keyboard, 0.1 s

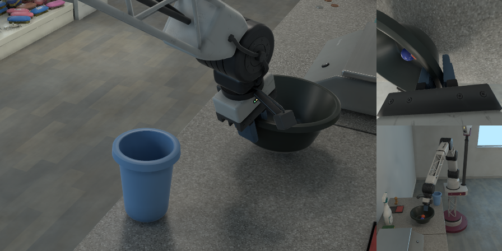R 131 510 848, 27 93 27, -66 38 -65, 16. Camera 592, 2 51 86, 100 -4 0

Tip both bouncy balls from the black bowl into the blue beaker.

> r15 x16
